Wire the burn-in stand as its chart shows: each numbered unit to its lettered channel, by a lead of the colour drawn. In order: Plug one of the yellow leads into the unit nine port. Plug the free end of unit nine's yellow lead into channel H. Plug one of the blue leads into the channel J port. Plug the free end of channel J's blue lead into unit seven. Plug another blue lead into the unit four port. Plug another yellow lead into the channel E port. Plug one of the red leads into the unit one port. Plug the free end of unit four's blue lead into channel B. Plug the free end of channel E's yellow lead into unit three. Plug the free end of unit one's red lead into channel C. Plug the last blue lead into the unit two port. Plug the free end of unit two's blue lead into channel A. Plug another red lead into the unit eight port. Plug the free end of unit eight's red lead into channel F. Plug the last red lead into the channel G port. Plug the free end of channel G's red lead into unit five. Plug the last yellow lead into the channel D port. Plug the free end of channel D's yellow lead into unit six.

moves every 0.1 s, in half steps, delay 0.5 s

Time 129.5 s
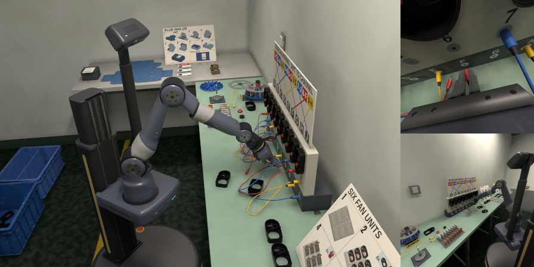C530 R575728570566575502504500400010e468635568

R518498500
hold
hold
R504496500
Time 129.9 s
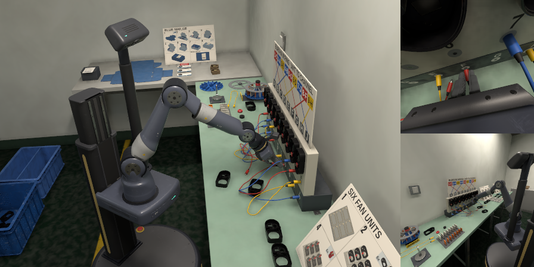C530 R577728570565576502504500400010e470636568

R500496500500500496513
hold
hold
hold
R495496498
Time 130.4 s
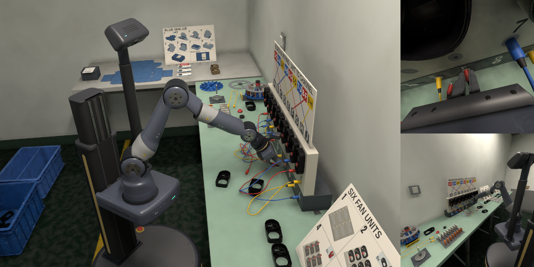C530 R578728571565576502504500400010e471637568

R486482498
R472466498
R457456499501500506500
R450454503501502515500
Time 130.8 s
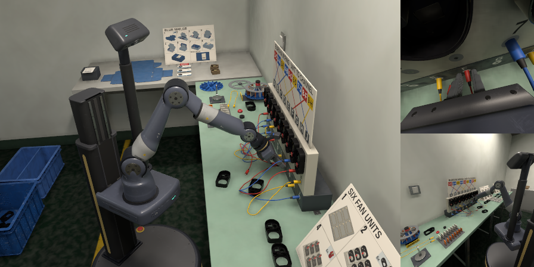C530 R578728571566575502503499400023e470636568

R459474508500502527500
R469498514498504532500
R466514526499510521500
R461518533500512504500
